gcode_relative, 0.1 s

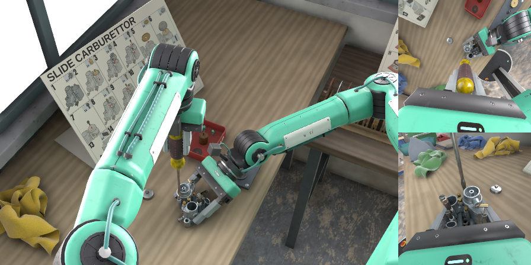R 561 -60 20, 28 84 -47, 95 -32 0, 75. L 573 -44 258, -3 7 -100, -88 -47 -1, 31. Base. Camera 139 433 1053, 40 -51 -76, -79 -61 -1

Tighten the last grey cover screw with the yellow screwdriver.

T1 G91 G1 X0.0 Y0.0 Z0.0 A0.0 B0.0 C0.0 S65.2
T2 G91 G1 X0.6 Y-0.3 Z-1.4 A0.2 B-0.3 C9.6 S0.0
